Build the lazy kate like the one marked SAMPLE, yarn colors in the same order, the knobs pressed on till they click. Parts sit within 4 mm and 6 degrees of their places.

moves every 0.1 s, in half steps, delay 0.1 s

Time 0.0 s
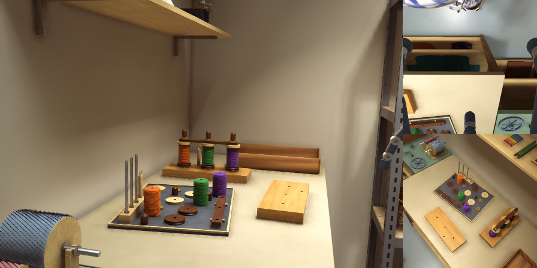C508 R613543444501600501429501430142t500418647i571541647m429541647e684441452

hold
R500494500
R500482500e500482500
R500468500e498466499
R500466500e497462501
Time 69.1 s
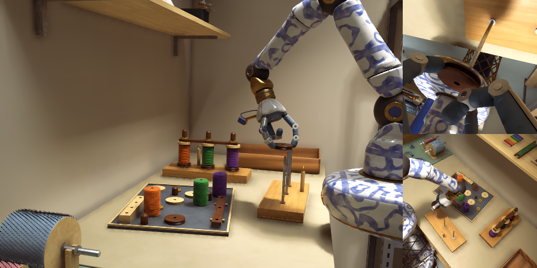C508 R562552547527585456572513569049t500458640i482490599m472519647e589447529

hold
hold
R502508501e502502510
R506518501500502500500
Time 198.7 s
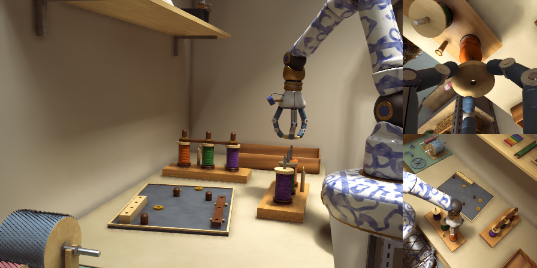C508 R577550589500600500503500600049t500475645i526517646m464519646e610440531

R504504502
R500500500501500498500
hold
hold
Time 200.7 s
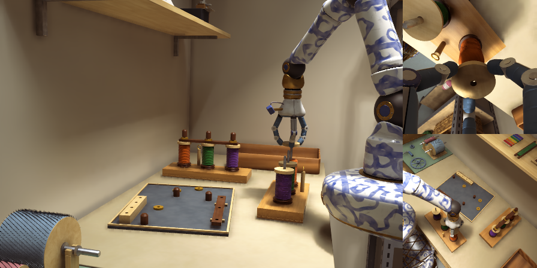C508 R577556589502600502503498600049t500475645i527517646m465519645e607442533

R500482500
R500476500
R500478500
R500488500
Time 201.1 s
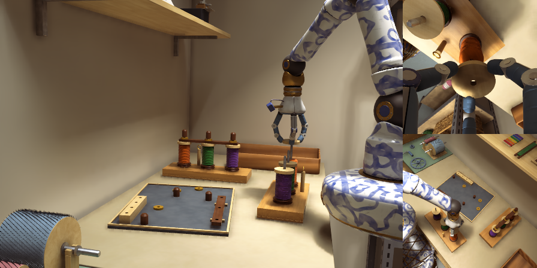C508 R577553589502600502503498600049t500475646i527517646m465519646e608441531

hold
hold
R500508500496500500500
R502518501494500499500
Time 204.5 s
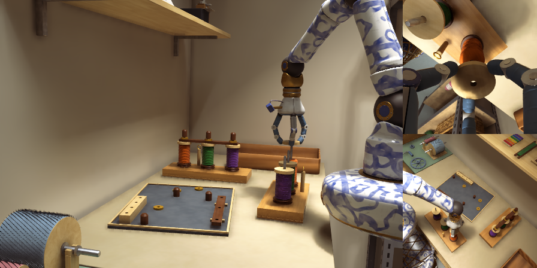C508 R577554589502600498503502600049t500475645i527517646m464519646e607442534

R500488500
R498494499
hold
hold
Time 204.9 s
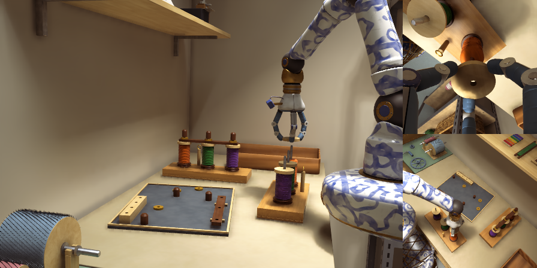C508 R577552589502600498503502600049t500475646i527517646m465519646e608441533

R503510497501500503500
R506520496
R505520498501500503500
R502518501
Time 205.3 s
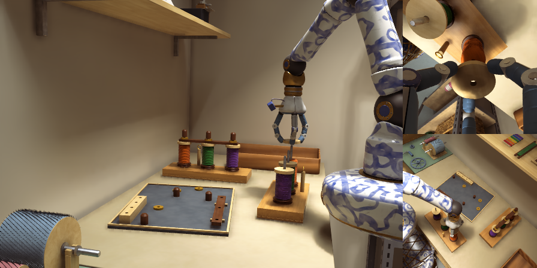C508 R578554589501600498503502600049t500475646i527517646m465519646e608441533

R500516500
R500512500
R500506500
hold
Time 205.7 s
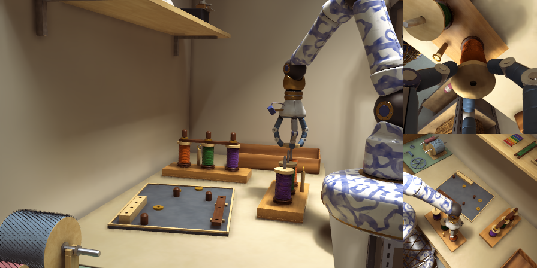C508 R578557589500600498503502600049t500475646i527517646m465519646e607442534

hold
R500514500
R499528502
R499540502e495512526
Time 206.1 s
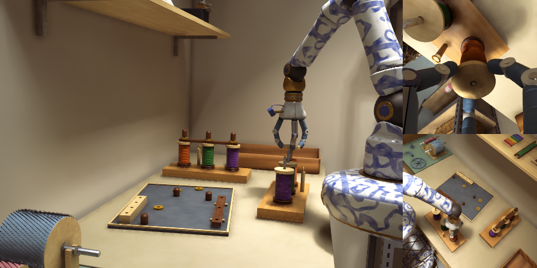C508 R578559589500600498503502600049t500475646i527517646m465519646e607443535

R500544500
R500534500
R500522500
R500512500
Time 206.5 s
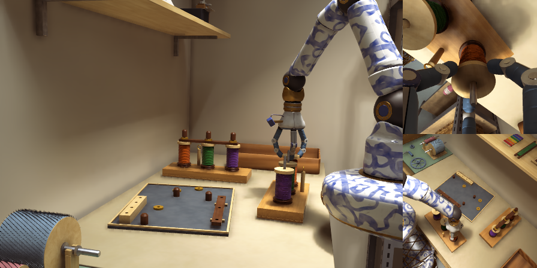C508 R578567589501600498503502600049t500475646i527517646m465519646e605445540

R500504500502500501500
hold
R500500500
Rt499505498i493498498m511494497
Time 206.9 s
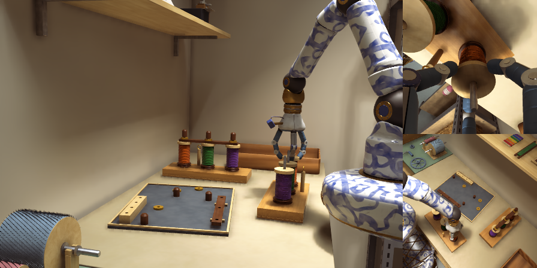C508 R578568589500600499503501600049t500475646i527517646m465519646e605446541

Rt500502499i498499499m504498499
Rt500499500i501500500m499500500
Rt500499500i501501500m499501500
Rt500498500i502501500m499501500
Rt500497500i502502500m498501500
Rt500492500i505503500m495503500
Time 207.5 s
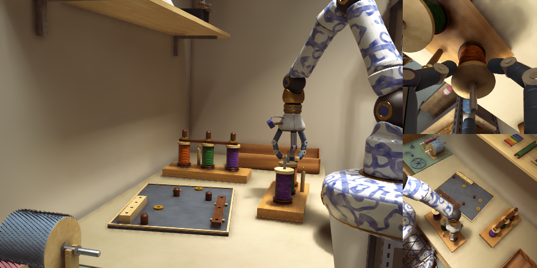C508 R578568589500600499503501600053t500473646i529517646m463520646e605446541

Rt500487500i507504500m494504500
Rt500489501m496503501
Rt500493501m499502501
R500496500i502500500m502500500
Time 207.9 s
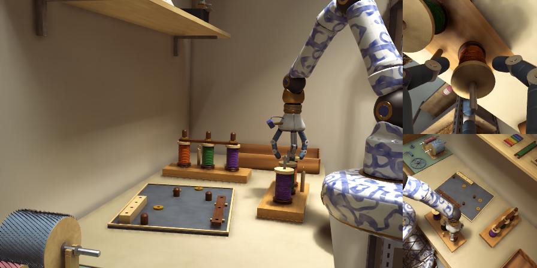C508 R578568589500600499503501600069t500461646i534521646m458523646e605446541

R500482500t500498500m504499500
R500462500t500499500m504498500
R500438500m504497500
R500422500m503498500
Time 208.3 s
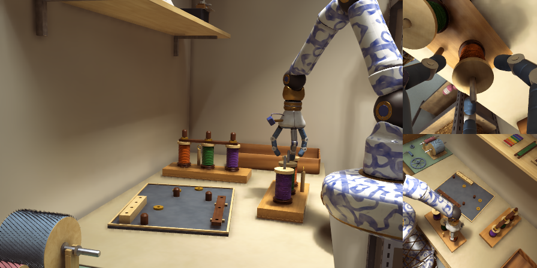C508 R578563589500600499503501600070t500458647i536521646m461523647e607443537

R501424498
R500434500
R500454500
R500470500
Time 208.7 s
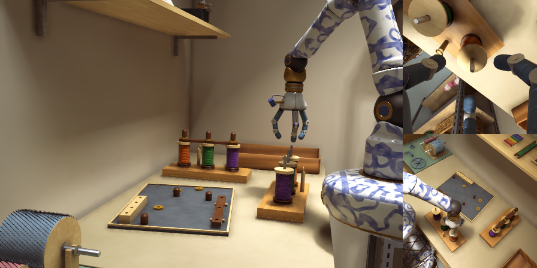C508 R578548589500600499503501600068t500458647i536521646m463521647e611440529

R500486500
hold
hold
hold
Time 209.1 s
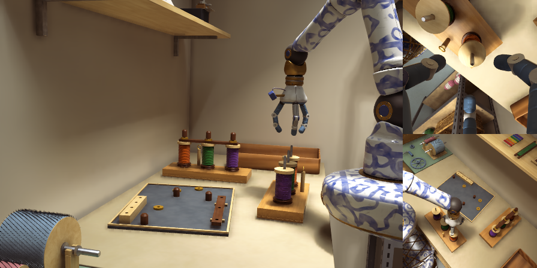C508 R578545589500600499503501600068t500458647i536521646m463521647e611439529

Rt500498501i502501501m499501501
Rt500488503i510506503m491506503
Rt500478503i522513503m479512503
Rt500468500i529517500m474515500
Rt500473498i526515497m474515497
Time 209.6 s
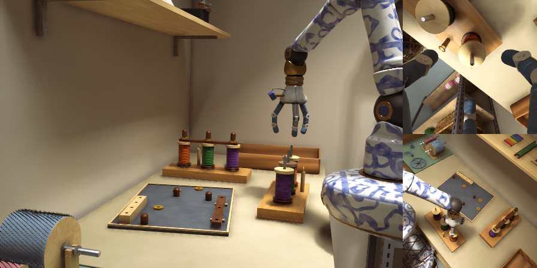C508 R578545589500600499503501600099t500443650i550529650m450529650e611440529

hold
Rt500490498
Rt500494498
hold
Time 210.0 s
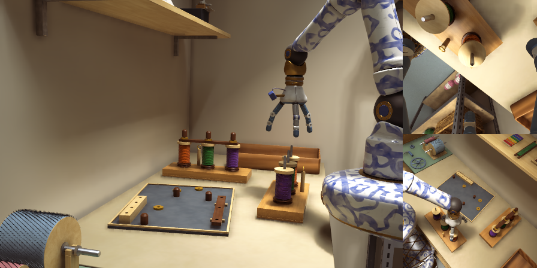C508 R578545589500600499503501600142t500419647i570541646m430541647e611440529

Rt500500499
R493500495500496500500t500508500i495497500m505497500
R484502486500488500500t500513500i490494500m510494500
R471504476500478500500t500513500i489494500m510494500
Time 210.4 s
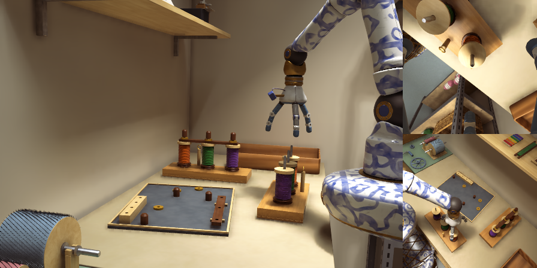C508 R577545588500600499501501600141t500421647i568539647m432539647e611439529

R459506464500470500500t500510500i490494500m510494500
R449506456500464500500t500507500i490494500m510494500
R446508454500462500500i490494500m510494500
R447508457500462500500t500504500i490494500m510494500
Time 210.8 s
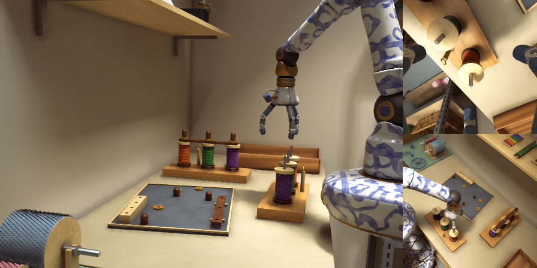C508 R568547581501600499478501598112t500435647i555532647m445532647e609439527

R447508457500462500500t500505500i490494500m510494500
R448508455500462500500t500508500i490494500m510494500
R448508455500462500500t500509500i490494499m510494500
R448508455499462502500t500509500i490494495m510494495
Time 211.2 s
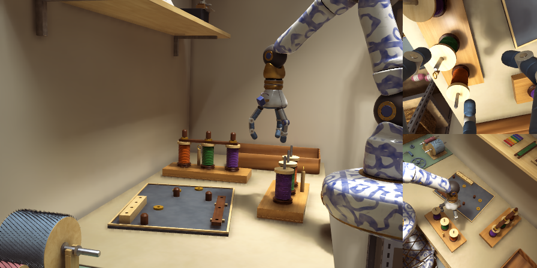C508 R557548571501600500452501588090t500441647i543525647m456525647e606440526

R446508454499462502500t500509500i489494491m510494491
R447508457500462500500t500509500i494497494m510494488
R447512457500462500500t500510498i496498494m504498494
R446518454500462500500t500511493i497498495m503499496
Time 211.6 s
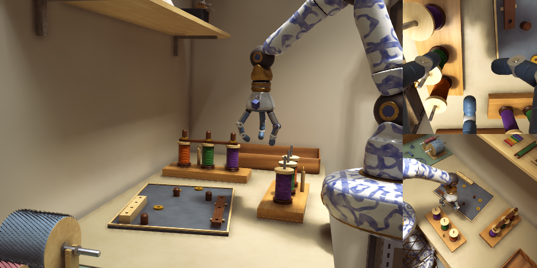C508 R545550562501600500429501571064t500453647i532519639m469517637e602441526

R444524454499462502500t500512489m501500498
R442534453499460502500t500508495i498499499m503498498
R441546450500460500500t500503501i494497498m506496497
R443558451500464500500t500499501i500500499m499500500e446532524
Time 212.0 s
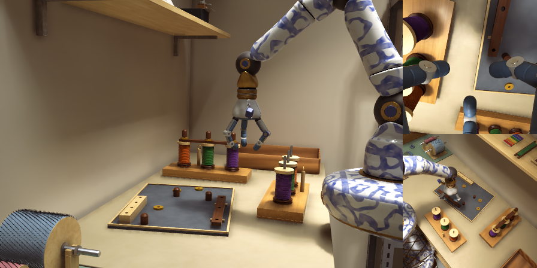C508 R534557552501600500412501548051t500465638i529517635m472516634e595444528

R442572453499466502500t500501496i501501500m499501500
R447584457499470502500t500501495i503501500m497502501
R450592459501472503500
R457590464502478501500t500500499
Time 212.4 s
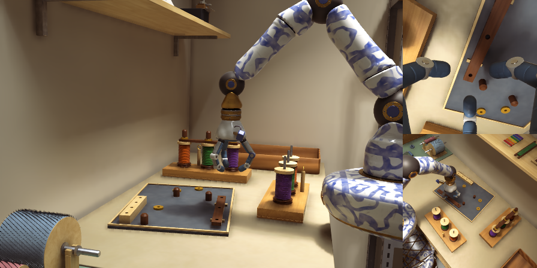C508 R522573542501600500403501525051t500466636i529517635m472516634e582452533

R463578471500482500500t500501499
R472562479499486502500
R482540486501490503500
R489522491501494503500
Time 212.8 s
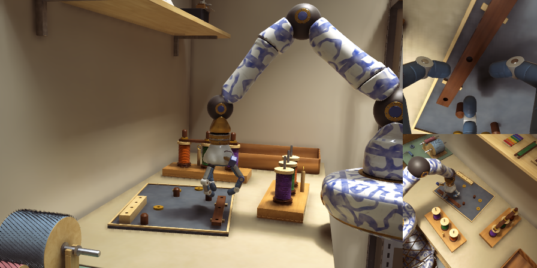C508 R514589536501600500401501512051t500467635i529516634m471517634e567464534

R495508496
R500502500
hold
hold
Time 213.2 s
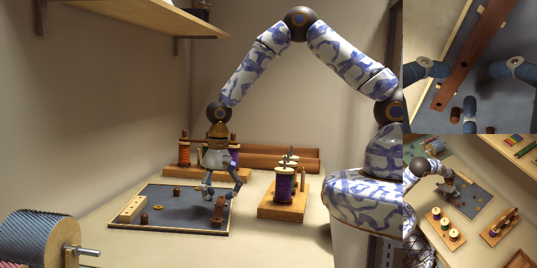C508 R514590536501600501401501511051t500467635i529516634m471517634e566465534

R502512501
R503526499
R501536498
R501538498
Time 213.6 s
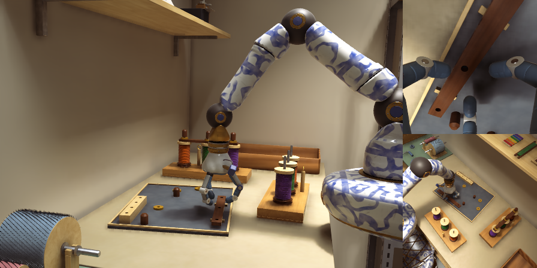C508 R514593536501600501401501511051t500467635i529516634m471517634e565466534

R501532498
R500520500
R500510500
hold
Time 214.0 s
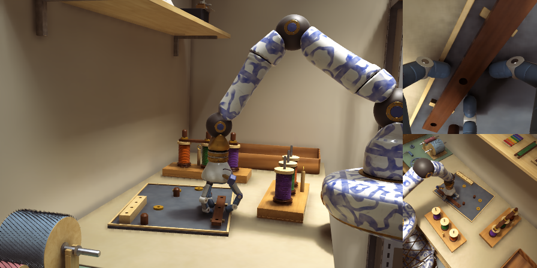C508 R514599535501600500401501511051t500467635i529516634m471517634e562470534

hold
hold
Rt500505498i495498498m504498498
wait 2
Ri496498499m504498499
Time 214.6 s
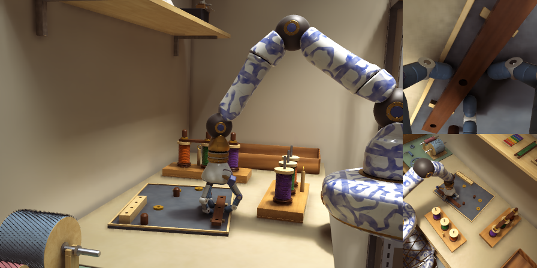C508 R514600535501600501401500511045t500470633i526515633m474515633e562471534

Ri496497500m504497500
Rt500498501i496497500m504497500
Rt500496501i496498500m504498500
Ri496498500m504498500
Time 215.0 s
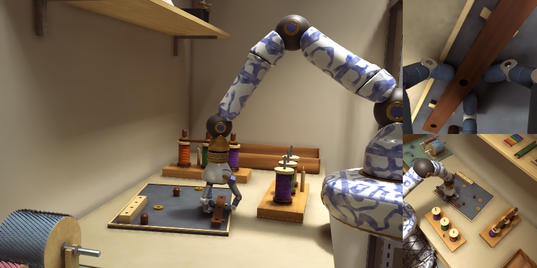C508 R514600535501600501401500511037t500471633i522513633m478513632e562470534

Ri496498500m504498500
Ri496498500m504497500
Ri496497500m504497500
Ri496497500m504497500
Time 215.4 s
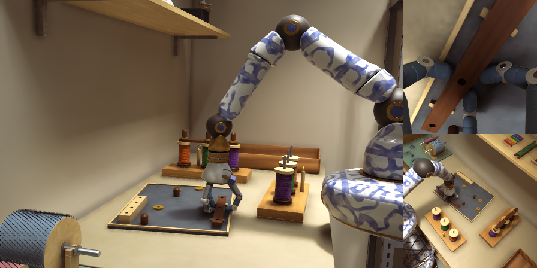C508 R514600535501600501401500511033t500468634i518510633m482511633e562470534

Ri496497500m504498500
Ri496498500m504498500
Ri495498500m505498500
Ri499500500m504497500
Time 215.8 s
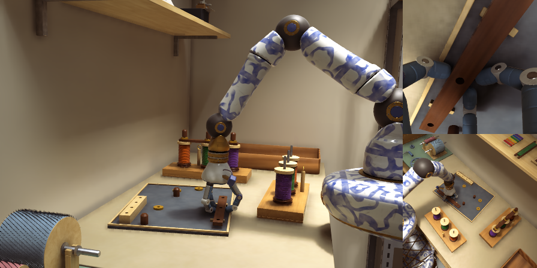C508 R514600535501600501401500511027t500467634i514508633m486508633e562470534

Ri501500500m504497500
Rm505497500
hold
Rm505497499
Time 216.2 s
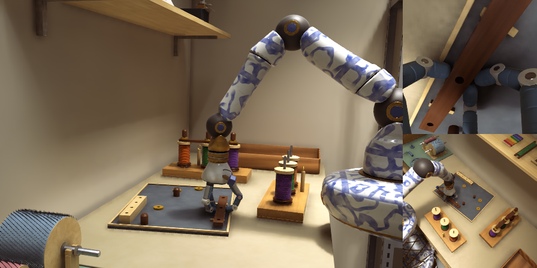C508 R514599535501600501401501511024t500467634i513507633m490506633e562470534

Ri499500499m501498498
Rt500503499i496498497m503497496
Rt500506498i493496496m505496495
Rt500507497i493496495m507495494
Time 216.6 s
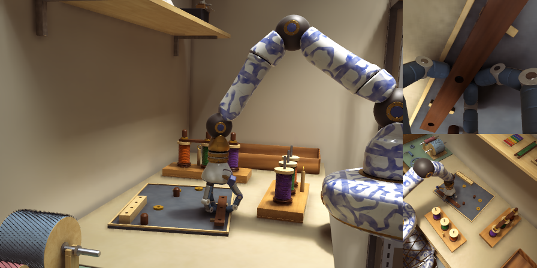C508 R514599535501600501401501511022t500466634i512507632m493505633e562470534

R500490500i495497497
R500476500m505495496
R507454505
R516434509t500506498
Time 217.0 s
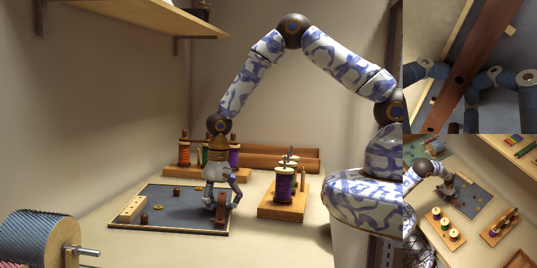C508 R514597535500600501401500511018t500468633i509506630m495505631e563469534

R528418517
R538408523498500499500
R549408532498502499500
R559414539499504497500
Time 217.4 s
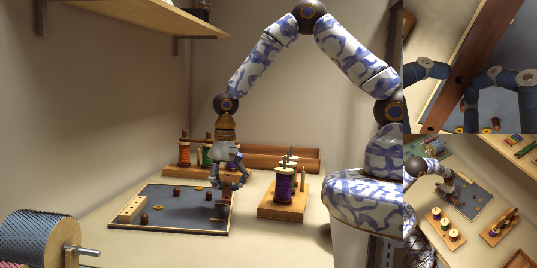C508 R519581539500600500401500511018t500468634i509506630m495505631e574458534

R569426546499506497500
R578438552499508497500
R583452554501510498500
R587462556501512498500
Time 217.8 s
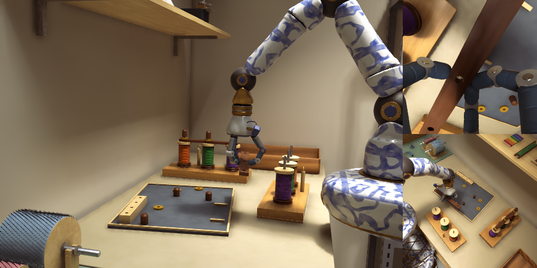C508 R535564549500600500401500516018t500468634i509506631m495505631e594445531

R590470559499514497500
R591474562499512497500i497496497m503494496
R584478557501512498500
R575480548501510498500
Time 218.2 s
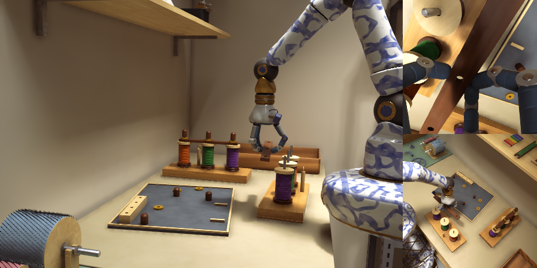C508 R551558560501600500403501524018t500468634i509506630m495505631e603441529

R558484536501508498500
R539490526501506498500
R522494514
hold
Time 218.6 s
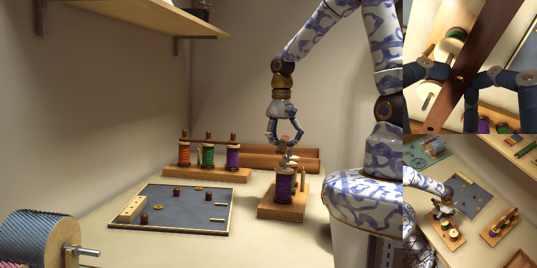C508 R564555568501600500405501530017t500467634i509506630m495505631e610439527

hold
hold
R506506501495502498500
R513512501491504496500
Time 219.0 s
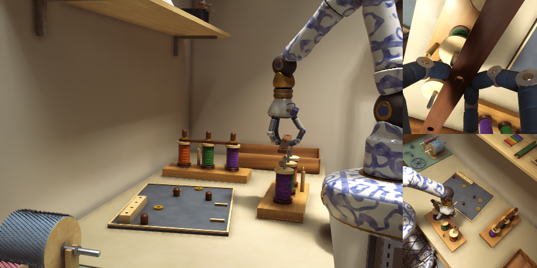C508 R565555569502600500405501530017t500467634i509506630m495505631e610439526

R513514501492504499500
R512510499494504499500e505506518
R507506499
hold
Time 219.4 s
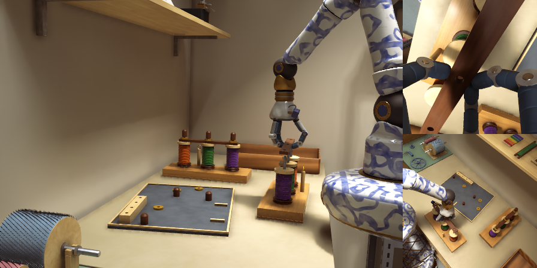C508 R568557568503600495406505533017t500467634i509506630m495505631e610440530

R500504500
R501508498i497495497m503494497
R500510500
R500510500
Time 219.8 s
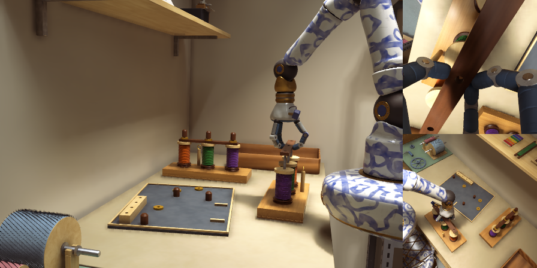C508 R568559568503600494406505533017t500467634i509506630m495505631e610440531

R500510500
R500508500
hold
R500502500
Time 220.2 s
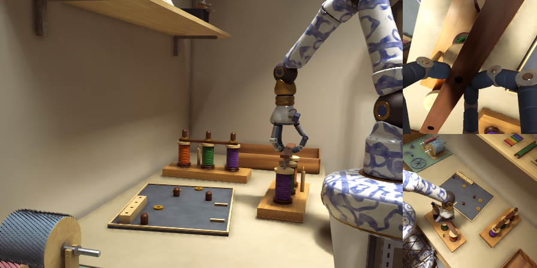C508 R568561568503600494406505533017t500467634i509506630m495505631e609441532

R500500500
hold
R500502500
R500520500t500507497i498495497m502495497
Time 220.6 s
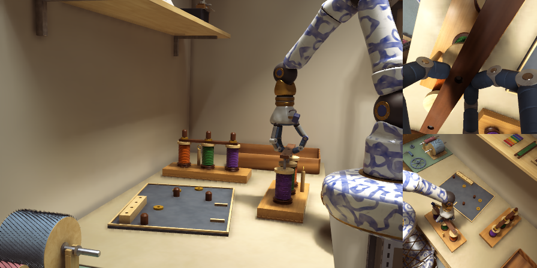C508 R568561569503600494406505533017t500467634i509505630m495504631e609441533

R500536500
R499540502
R500532500
R501518498
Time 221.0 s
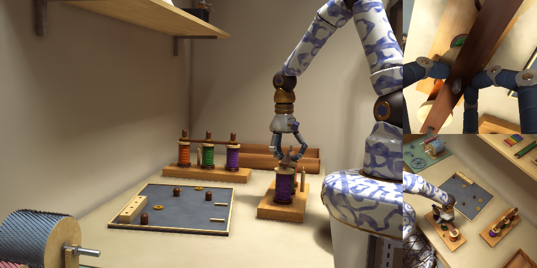C508 R568568569503600494406505533017t500467634i509505630m495504631e607443537

hold
R500502500
hold
Rt500505498i498496498m501496498
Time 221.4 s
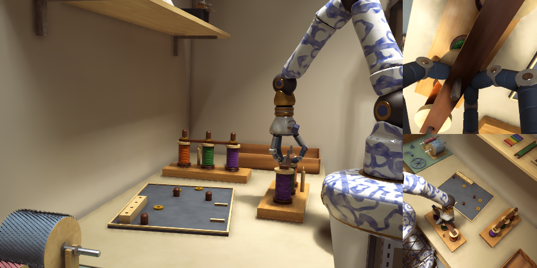C508 R568569569503600494406505533017t500467633i509505630m495505631e606444538

R500502500t500502499i499499499m501499499
Rt500499501i501500500m499500500
Ri501501500m499501500
Rt500498503i502501500m498501500
